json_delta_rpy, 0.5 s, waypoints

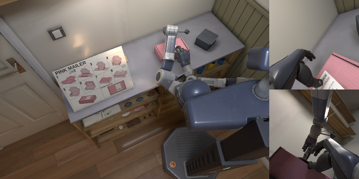R 584 156 927, 91 26 -31, 30 9 95, 24, tips 15 26 125, 24 65 125, 6 65 125, -10 40 66, -21 39 59. L 719 178 919, 9 -2 -100, -99 12 -10, 73, tips 15 -3 125, 23 -90 126, 6 -91 125, -10 -40 66, -22 -39 60. Base. Camera -254 442 1961, 47 1 -88, -5 -100 -4

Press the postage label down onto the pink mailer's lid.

{"right": {"position": {"x": -4.9, "y": -1.3, "z": 0.0}, "grip": 0.22, "thumb": {"thumb_x": 0.0, "thumb_y": 1.7, "thumb_z": -1.1}, "index": {"index_x": 0.0, "index_y": 0.1, "index_z": 0.0}, "middle": {"middle_x": 0.0, "middle_y": -0.4, "middle_z": 0.0}, "ring": {"ring_x": -0.2, "ring_y": 0.8, "ring_z": -0.2}, "little": {"little_x": 0.2, "little_y": 0.0, "little_z": -0.3}}, "left": {"position": {"x": 0.3, "y": 0.8, "z": -6.9}, "rotation": {"roll": 0.0, "pitch": -0.5, "yaw": 0.1}, "grip": 0.61, "thumb": {"thumb_x": 1.2, "thumb_y": -5.3, "thumb_z": 0.2}, "index": {"index_x": 0.0, "index_y": -0.2, "index_z": 0.0}, "middle": {"middle_x": 0.0, "middle_y": -0.2, "middle_z": 0.0}, "ring": {"ring_x": -0.1, "ring_y": 0.3, "ring_z": 0.1}, "little": {"little_x": -0.4, "little_y": 0.0, "little_z": -0.1}}, "base": {"forward": 0.0, "left": 0.1, "turn_left": 0.0}}
